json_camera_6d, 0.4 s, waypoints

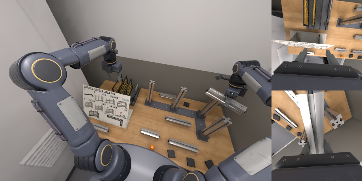R 557 72 589, 17 80 57, 78 -47 42, 40. L -143 -83 654, 0 66 75, 95 22 -20, 65. Base. Camera 838, 0 -66 -75
{"right": {"position": [0.557, 0.072, 0.589], "rotation": [-0.603, -0.374, 0.704, 0.778, -0.470, 0.417], "gripper": 0.040}, "left": {"position": [-0.143, -0.083, 0.654], "rotation": [0.297, -0.717, 0.630, 0.955, 0.222, -0.197], "gripper": 0.065}, "base": [0.000, 0.000, 0.000]}

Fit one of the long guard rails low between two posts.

{"right": {"position": [0.511, 0.000, 0.640], "rotation": [-0.868, -0.123, 0.481, 0.426, -0.682, 0.594], "gripper": 0.030}, "left": {"position": [-0.143, -0.083, 0.654], "rotation": [0.297, -0.717, 0.630, 0.955, 0.222, -0.197], "gripper": 0.065}, "base": [0.000, 0.000, 0.000]}
